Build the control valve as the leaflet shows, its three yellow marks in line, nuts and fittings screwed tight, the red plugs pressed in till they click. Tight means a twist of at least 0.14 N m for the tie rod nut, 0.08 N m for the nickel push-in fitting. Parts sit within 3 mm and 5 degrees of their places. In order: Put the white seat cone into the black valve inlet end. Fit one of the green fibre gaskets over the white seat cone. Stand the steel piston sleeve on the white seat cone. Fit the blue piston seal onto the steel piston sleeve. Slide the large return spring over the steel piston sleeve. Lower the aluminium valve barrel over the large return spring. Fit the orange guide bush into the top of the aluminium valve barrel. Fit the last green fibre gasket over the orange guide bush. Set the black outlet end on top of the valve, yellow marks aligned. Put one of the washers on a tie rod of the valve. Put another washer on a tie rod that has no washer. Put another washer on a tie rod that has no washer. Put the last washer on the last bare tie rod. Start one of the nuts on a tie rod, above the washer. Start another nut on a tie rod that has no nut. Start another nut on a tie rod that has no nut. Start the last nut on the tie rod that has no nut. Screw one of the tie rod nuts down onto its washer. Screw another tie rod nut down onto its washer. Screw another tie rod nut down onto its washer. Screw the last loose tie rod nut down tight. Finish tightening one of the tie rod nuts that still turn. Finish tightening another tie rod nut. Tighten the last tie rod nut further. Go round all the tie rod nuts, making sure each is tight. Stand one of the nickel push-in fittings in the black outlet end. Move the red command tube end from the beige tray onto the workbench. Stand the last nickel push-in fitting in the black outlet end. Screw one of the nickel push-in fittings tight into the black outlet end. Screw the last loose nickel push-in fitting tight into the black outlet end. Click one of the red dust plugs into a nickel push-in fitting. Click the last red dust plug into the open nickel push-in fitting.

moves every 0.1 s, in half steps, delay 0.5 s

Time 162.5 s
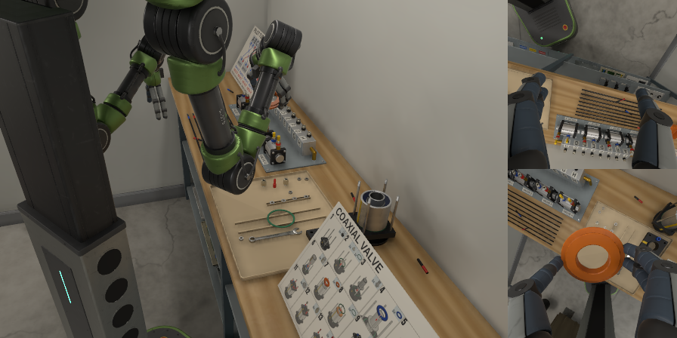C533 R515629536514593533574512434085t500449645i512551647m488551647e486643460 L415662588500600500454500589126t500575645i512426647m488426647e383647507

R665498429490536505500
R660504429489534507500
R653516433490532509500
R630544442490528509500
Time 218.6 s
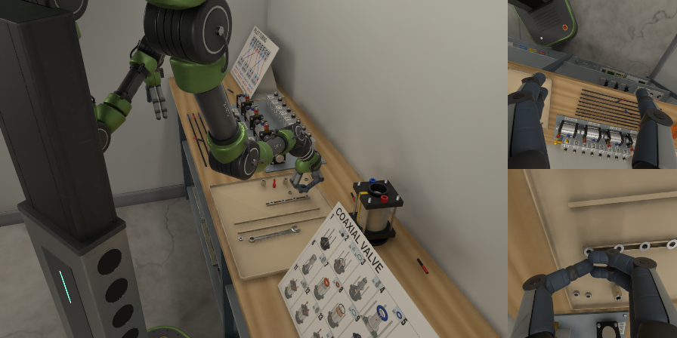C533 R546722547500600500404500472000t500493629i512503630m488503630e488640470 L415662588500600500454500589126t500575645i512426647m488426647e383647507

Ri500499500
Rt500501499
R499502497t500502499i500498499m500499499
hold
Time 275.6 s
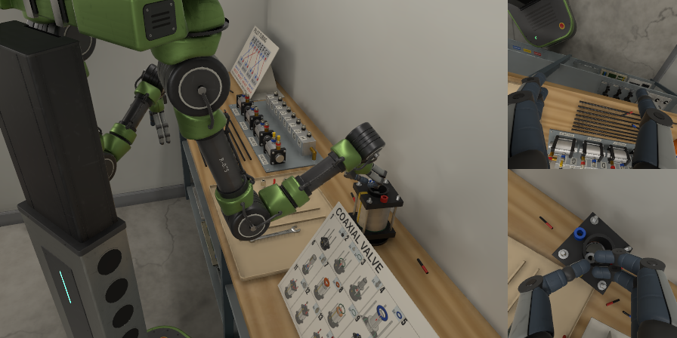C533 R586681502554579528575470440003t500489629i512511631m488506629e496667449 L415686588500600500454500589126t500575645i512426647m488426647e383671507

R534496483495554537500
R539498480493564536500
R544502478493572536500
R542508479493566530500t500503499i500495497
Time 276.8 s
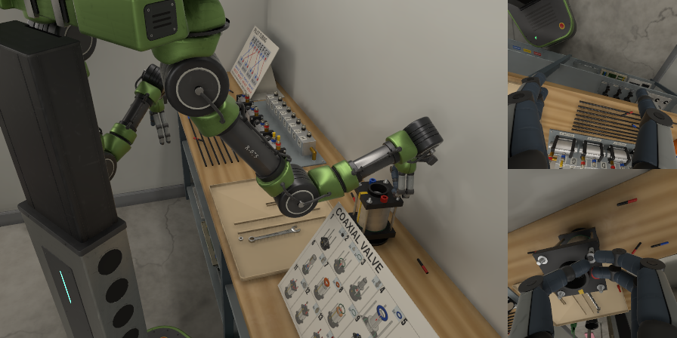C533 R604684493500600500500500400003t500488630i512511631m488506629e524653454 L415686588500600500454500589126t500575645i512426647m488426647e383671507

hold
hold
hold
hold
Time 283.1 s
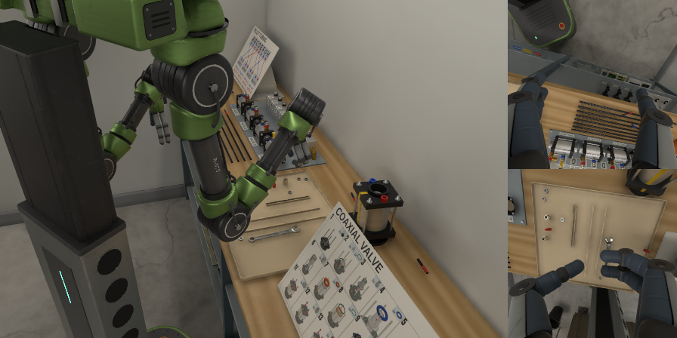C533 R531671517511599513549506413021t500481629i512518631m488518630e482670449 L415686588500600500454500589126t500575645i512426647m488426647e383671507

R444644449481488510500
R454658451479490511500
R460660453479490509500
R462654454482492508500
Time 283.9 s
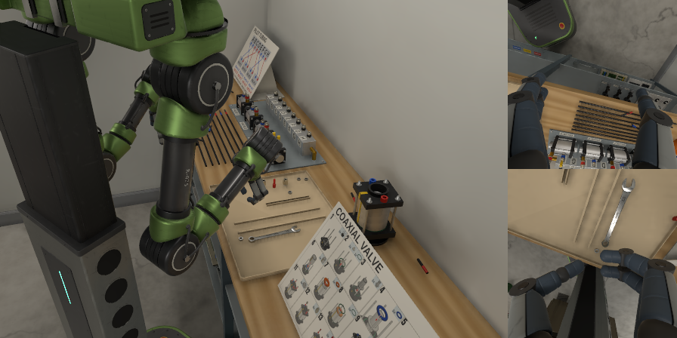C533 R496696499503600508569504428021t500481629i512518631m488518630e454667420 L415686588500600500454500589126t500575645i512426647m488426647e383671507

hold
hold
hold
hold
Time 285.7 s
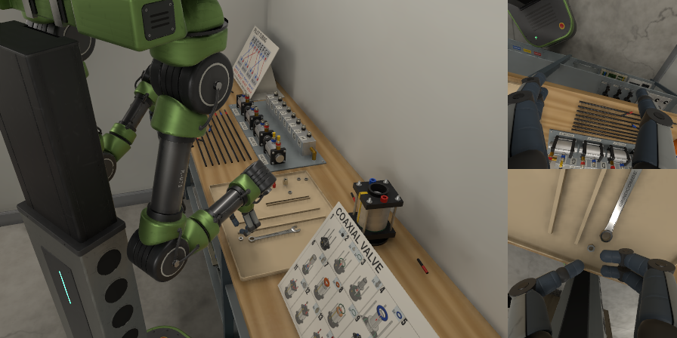C533 R491718493500600500571500429020t500481629i512518631m488518630e449665413 L415686588500600500454500589126t500575645i512426647m488426647e383671507

R496546499
R498538499
R498526499
R500514500
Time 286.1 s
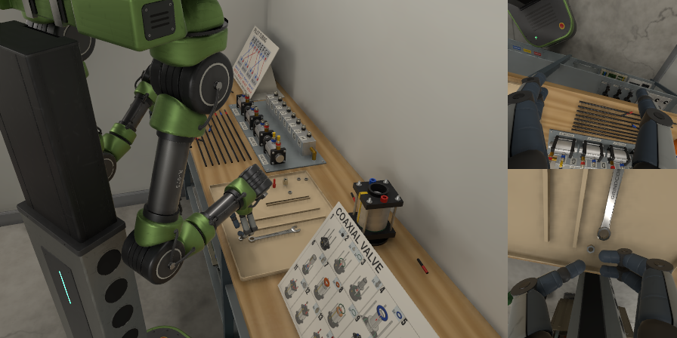C533 R490720492500600500557500418017t500482629i512517631m488517631e447663410 L415686588500600500454500589126t500575645i512426647m488426647e383671507

hold
hold
hold
hold
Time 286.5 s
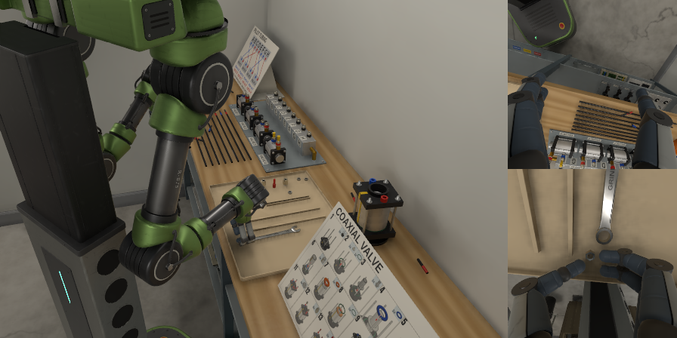C533 R490727492499600500547501412018t500482630i512517631m488517631e447662408 L414686588500600500454500589126t500575645i512426647m488426647e383671507

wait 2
Rt500506499i500494499m500495500
hold
Rm500495500
Rt500505500i500495500m500495500
Rt500504500i500495500m500495500
Rt500504500m500495500
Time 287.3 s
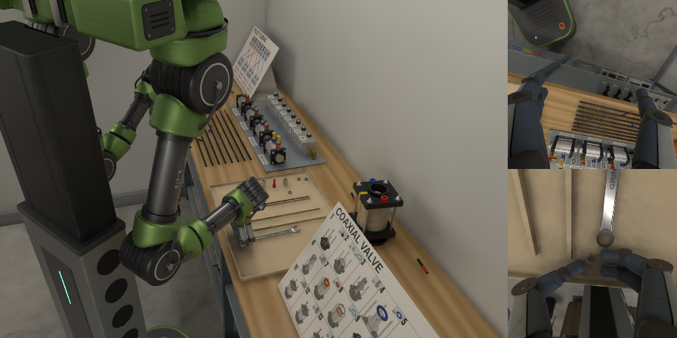C533 R490729492499600500547501412018t500482630i512517631m488517631e447662408 L414686588500600500454500589126t500575645i512426647m488426647e383671507

R499500497t500500501i500501500m500495500
Rt500501499i500498498m500500499
Rt500503498i500496498m500500499
Rt500504498m500500499
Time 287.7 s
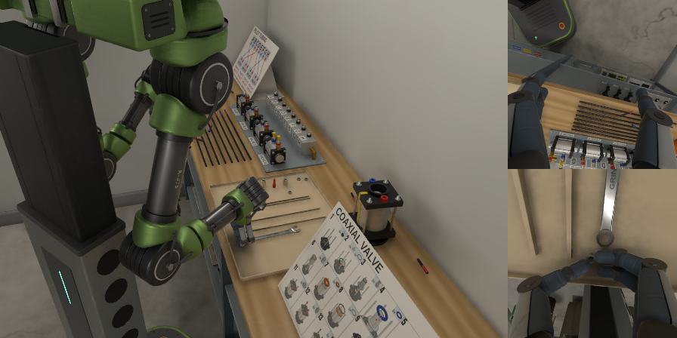C533 R490729492499600500547501412007t500488629i512512630m488512631e447662408 L414686588500600500454500589126t500575645i512426647m488426647e383671507

Rt500504498m500499499
R499498497i500495498
R498492499
R498484499m500499500
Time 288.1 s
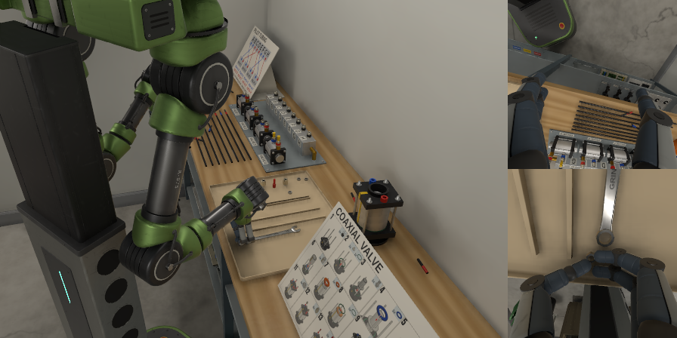C533 R490729492499600501547501412002t500490630i512511631m488506631e447662408 L414686588500600500454500589126t500575645i512426647m488426647e383671507

R500474500
R501466498
R501464498
R499468497
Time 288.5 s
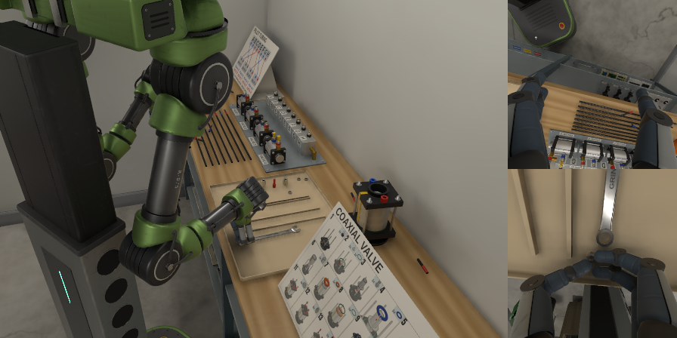C533 R490729492499600501547501412001t500490629i512511631m488506629e447662408 L414686588500600500454500589126t500575645i512426647m488426647e383671507

R498478499
R498486499
hold
hold
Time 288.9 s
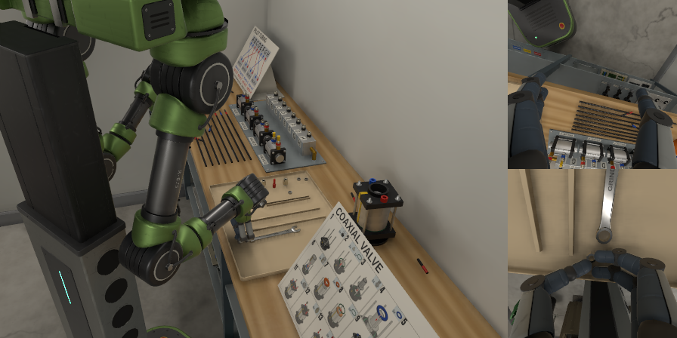C533 R490726492499600501547501412001t500490629i512511632m488506629e446662408 L415686588500600500454500589126t500575645i512426647m488426647e383671507

hold
R501500498
Ri500494497
R504498506500494500500
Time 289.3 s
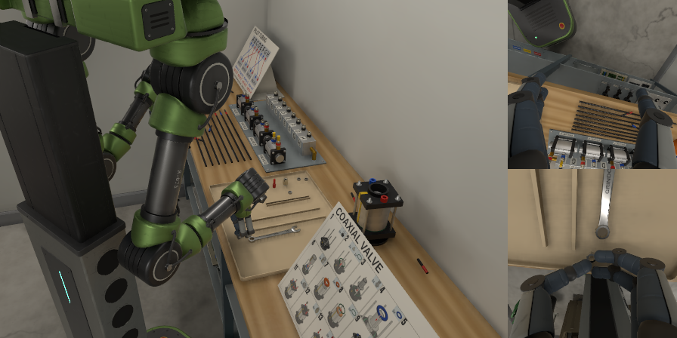C533 R490722492499600500547501412001t500490629i512511632m488505629e446662408 L414686588500600500454500589126t500575645i512426647m488426647e383671507

R511494521500482500500
R526486546506462496500
R542478575517438487500
R552474583528426481500
R552474573532428478500
R548478556531436475500
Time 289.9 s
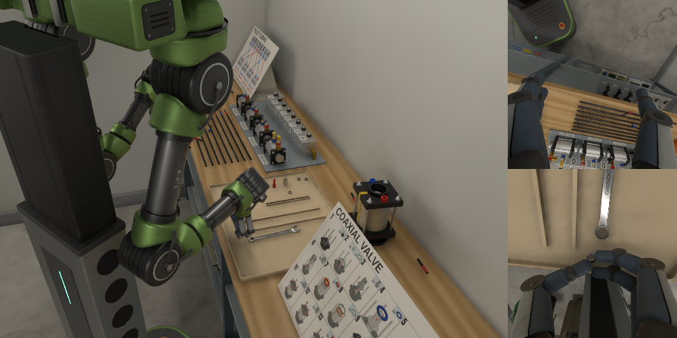C533 R490721492499600500548501412001t500490629i512511632m488505629e446662408 L414686588500600500454500589126t500575645i512426647m488426647e383671507

R542478543529442474500
R549478540525438467500
R561474544522426457500
R576470549518416445500
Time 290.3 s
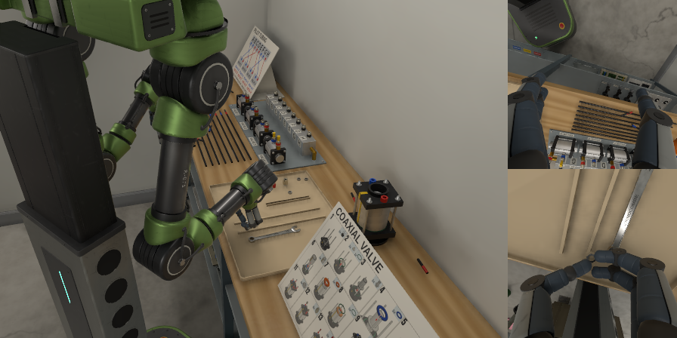C533 R494719500502600505565502424001t500490629i512511632m488505629e453666417 L414686588500600500454500589126t500575645i512426647m488426647e383671507

R585466553515408435500
R587464553509406431500
R589462554498408429500
R587462553490410428500
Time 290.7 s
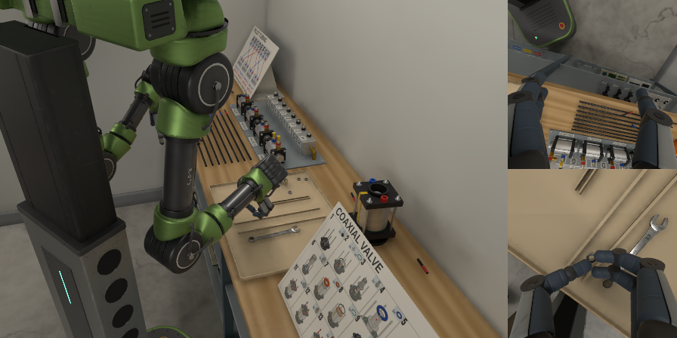C533 R503715510512596525589501455001t500490629i512511632m488505629e456668423 L414686588500600500454500589126t500575645i512426647m488426647e383671507

R586462555485414426500t500503499i500493496
R589462552478416426500
R591462548472418426500
R593460537464420429500
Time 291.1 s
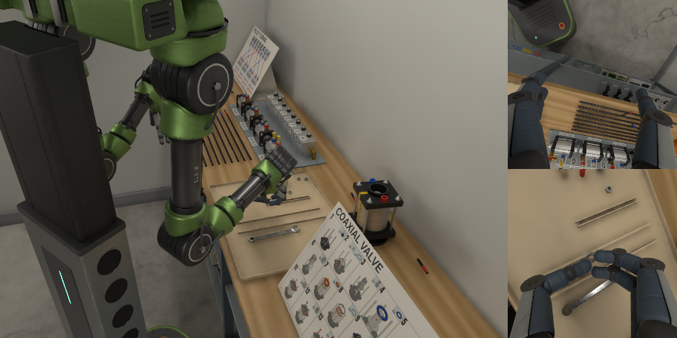C533 R514711517523588541597478492001t500490629i512511632m488505629e462670430 L415686588500600500454500589126t500575645i512426647m488426647e383671507

R596460523454422434500
R600460507444422439500
R603460498437420447500
R606460490433420452500
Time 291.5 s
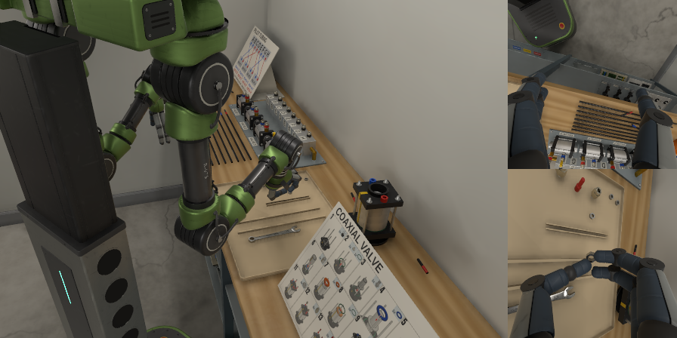C533 R530705527535578552570441541001t500490630i512510631m488505629e471671440 L415686588500600500454500589126t500575645i512426647m488426647e383671507

R607460486431418457500
R599464485436422466500
R584468486443432477500
R570472490449442488500
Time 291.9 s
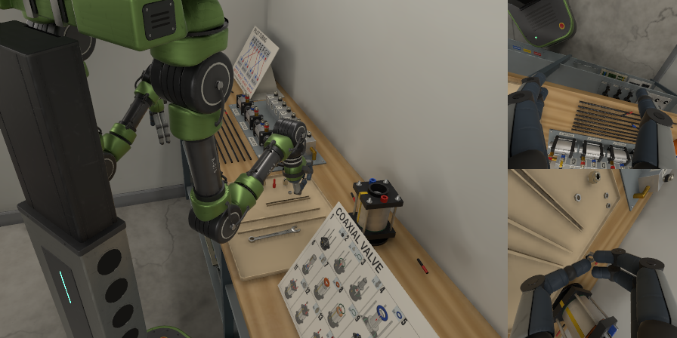C533 R545699532540575552521437575001t500490630i512510631m488505629e478670449 L415686588500600500454500589126t500575645i512426647m488426647e383671507

R561476491455450494500t500505497i500495498
R565474490455444500500
R579472489449430505500
R586468487448422508500
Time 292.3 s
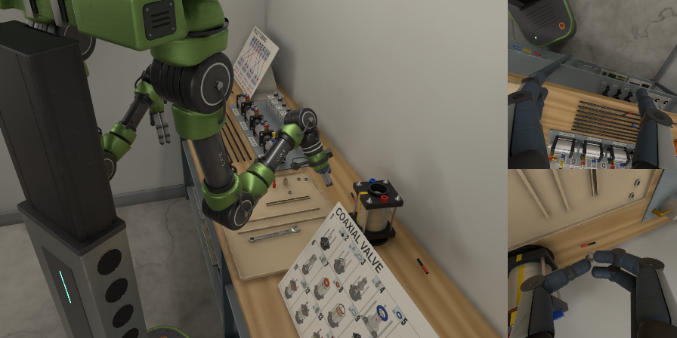C533 R561694531538583541472467590001t500490630i512510631m488505629e485668458 L415686588500600500454500589126t500575645i512426647m488426647e383671507

R583470484453426511500
R572474480462434511500
R564476477470442512500
R567476467473438516500
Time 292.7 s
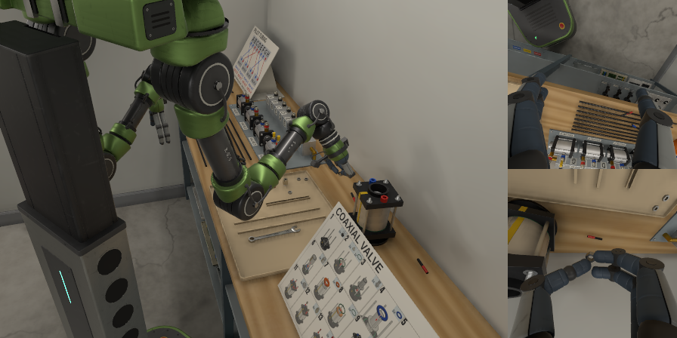C533 R571691529532589531447490584001t500490630i512510631m488505629e492665464 L415686588500600500454500589126t500575645i512426647m488426647e383671507

R582474451473428520500
R585480444478426520500
R573492448484438513500
R551504461492458505500
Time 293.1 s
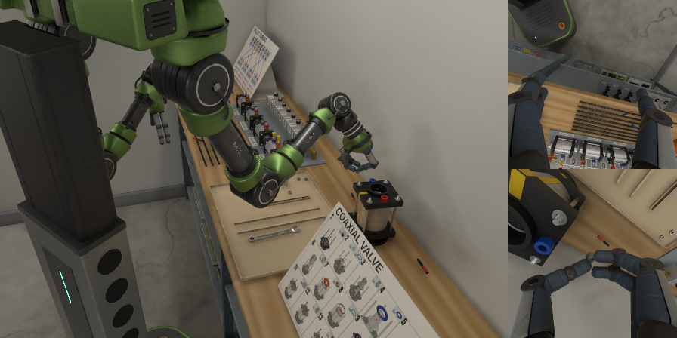C533 R584686527517597515417506555001t500490630i512510631m488505629e502660471 L415686588500600500454500589126t500575645i512426647m488426647e383671507

R525512477497476501500
R510510489
R500506496500496500500
hold
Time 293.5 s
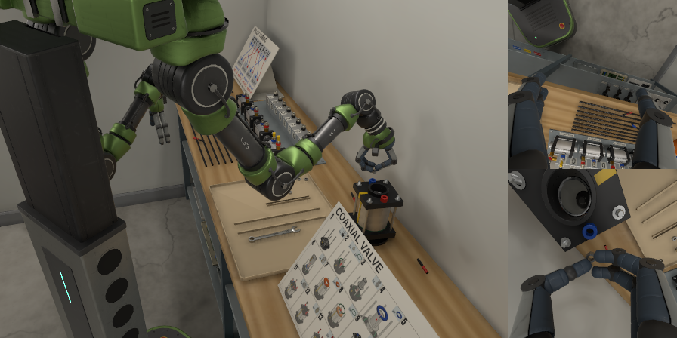C533 R595683521503600504402502522001t500490630i512510631m488505629e512655472 L414686588500600500454500589126t500575645i512426647m488426647e383671507

R498500499
hold
hold
hold
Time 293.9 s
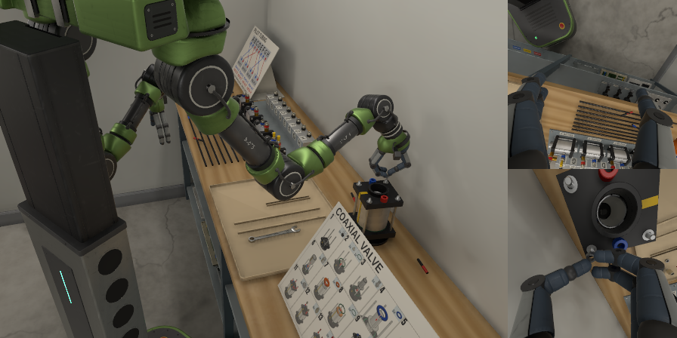C533 R602684516500600501400500503001t500490630i512510631m488505629e516653470 L415686588500600500454500589126t500575645i512426647m488426647e383671507

hold
hold
hold
hold
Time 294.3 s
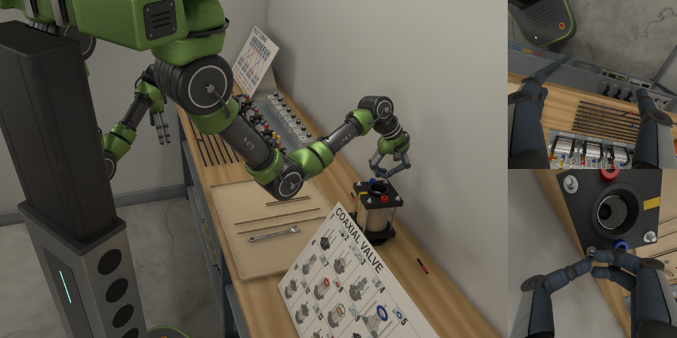C533 R602685516500600501400500503001t500490630i512510631m488505629e516653470 L415686588500600500454500589126t500575645i512426647m488426647e383671507

hold
hold
R496498499
R496500499503500499500
R496502499
R496506499
R496508499
R496510499
R496510499
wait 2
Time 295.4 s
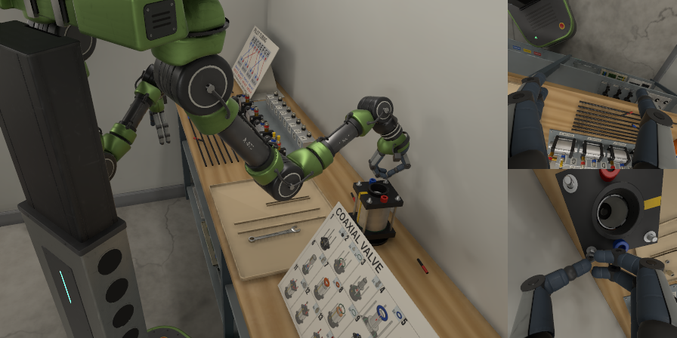C533 R602685516500600502400500503001t500490630i512510631m488505629e515654470 L415686588500600500454500589126t500575645i512426647m488426647e383671507

hold
hold
hold
R498500499500524500500
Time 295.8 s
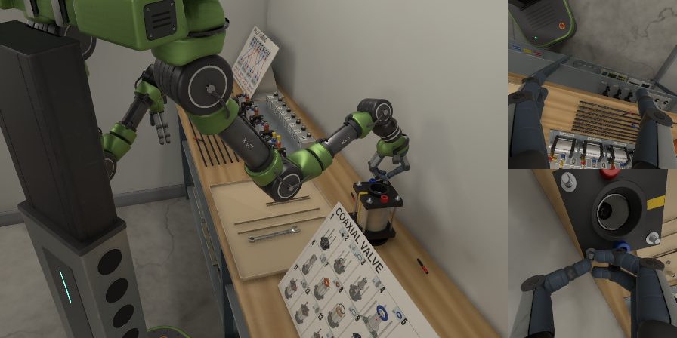C533 R602687516500600502400500503001t500490630i512511632m488505629e515654469 L415686588500600500454500589126t500575645i512426647m488426647e383671507

R501502498499550502500
R503502499499584502500
R503502499500606500500
R503500497500618500500
R503500497499614497500
R501500496498584499500
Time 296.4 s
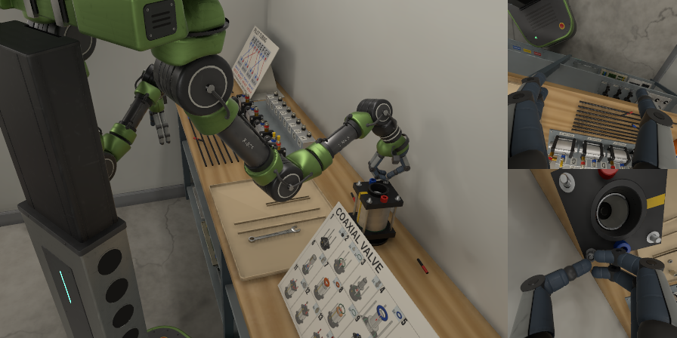C533 R602687516500600502400500505001t500490630i512511632m488505629e515654469 L415686588500600500454500589126t500575645i512426647m488426647e383671507

R499500497498550499500
hold
hold
hold
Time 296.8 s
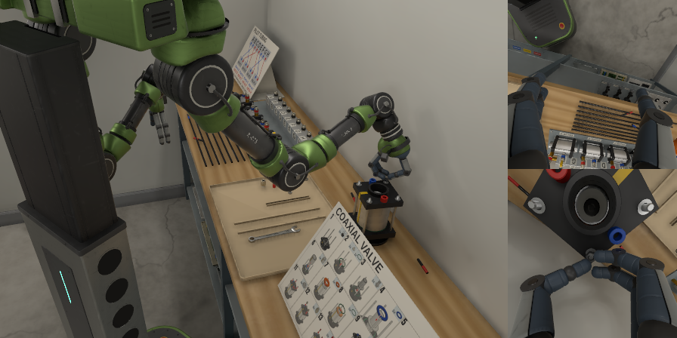C533 R603687516500600502418499557001t500490630i512510631m488505629e519650474 L415686588500600500454500589126t500575645i512426647m488426647e383671507

hold
Rt500503499i500495498
R498498499t500501499i500498499
R498494499t500499500i500501500m500501500
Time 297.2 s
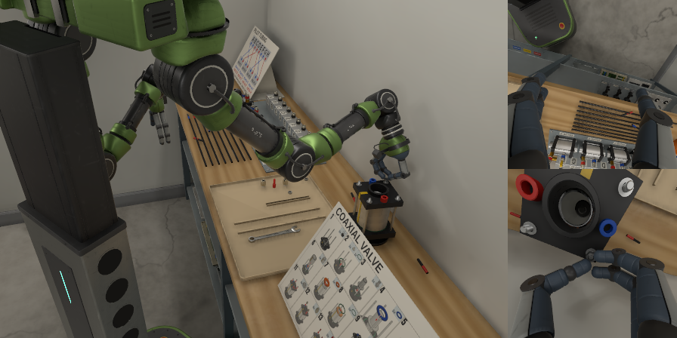C533 R603687516501600501437500578001t500490630i512510631m488505629e523645478 L415686588500600500454500589126t500575645i512426647m488426647e383671507

R496490500500498500500t500498500i500503500m500503500
R486480510500492500500t500496500i500504500m500504500
R473474522500482500500t500493500i500507500m500509501
R448476549500464500500m500509501
R422480573500444500500i500503499
R398488597498428499500
R385492609498418499500
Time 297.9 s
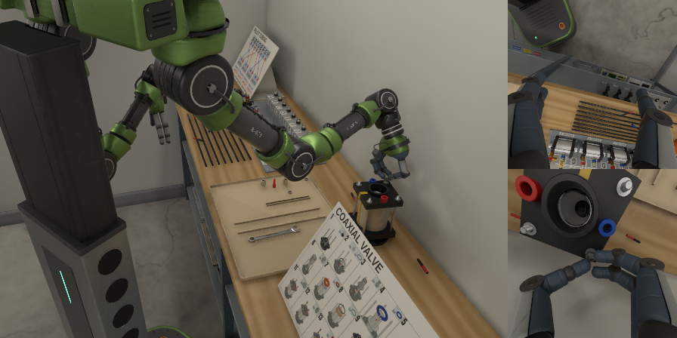C533 R603687516501600501438500578002t500489630i512511631m488506629e523645478 L415686588500600500454500589126t500575645i512426647m488426647e383671507

R378496617498412499500
R375498618500410500500
R375498618500408500500
R375498618502408501500
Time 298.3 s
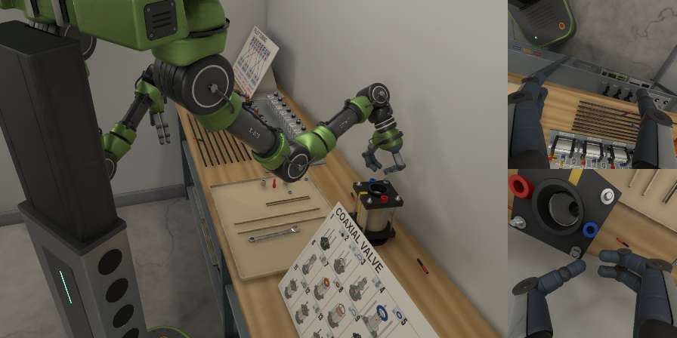C533 R597683522501600501427500568016t500483630i512517631m488515630e519647479 L415686588500600500454500589126t500575645i512426647m488426647e383671507

R376500616500410500500
R381506614502412501500
R392528603502420501500
R405558589502432501500
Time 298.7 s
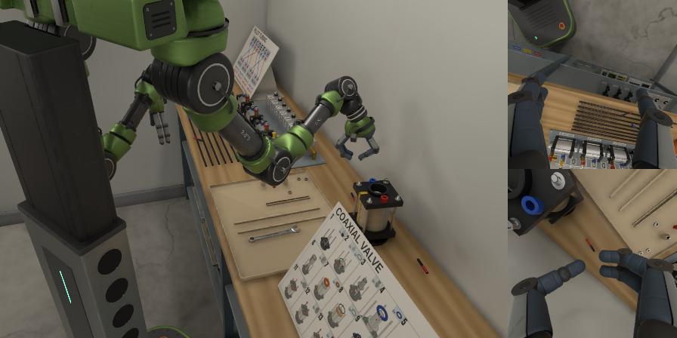C533 R579683540501600500404501529017t500482630i512517631m488516630e508652482 L414686588500600500454500589126t500575645i512426647m488426647e383671507

R426596568502446501500
R442628553502458501500
R456646539502468501500
R462646533502474501500
